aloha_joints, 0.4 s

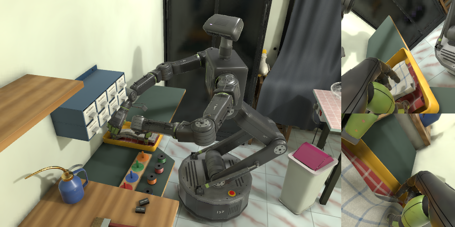R joints 81 -14 -91 39 82 -41 -24, 605 198 753, 30 -5 -95, 29 96 4, 22, tips 15 21 125, 16 73 126, 6 44 74, -10 40 66, -22 39 60. L joints 75 63 -84 92 128 -70 -92, 433 244 758, 9 -17 -98, 30 94 -14, 25, tips 15 -19 124, 15 -74 125, 6 -44 74, -10 -40 66, -21 -39 59. Torso joints 263. Base. Camera 352 1298 1574, -3 -85 -53, -100 3 0
[1.306, 1.100, -1.471, 1.607, 2.232, -1.227, -1.602, 0.26, 0.015, -0.019, 0.124, 0.015, -0.074, 0.125, 0.006, -0.044, 0.074, -0.010, -0.040, 0.066, -0.021, -0.039, 0.059, 1.415, -0.248, -1.590, 0.682, 1.433, -0.717, -0.420, 0.23, 0.015, 0.021, 0.125, 0.016, 0.073, 0.126, 0.006, 0.044, 0.074, -0.010, 0.040, 0.066, -0.022, 0.039, 0.060, 0.263, 0.000, 0.000, 0.000]

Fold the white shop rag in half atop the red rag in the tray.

[1.299, 1.096, -1.471, 1.602, 2.230, -1.222, -1.608, 0.24, 0.015, -0.021, 0.124, 0.015, -0.072, 0.125, 0.006, -0.043, 0.074, -0.010, -0.040, 0.065, -0.022, -0.039, 0.060, 1.408, -0.250, -1.592, 0.679, 1.427, -0.712, -0.420, 0.21, 0.015, 0.024, 0.125, 0.016, 0.070, 0.126, 0.006, 0.043, 0.074, -0.010, 0.040, 0.066, -0.021, 0.039, 0.060, 0.263, 0.000, 0.000, 0.000]
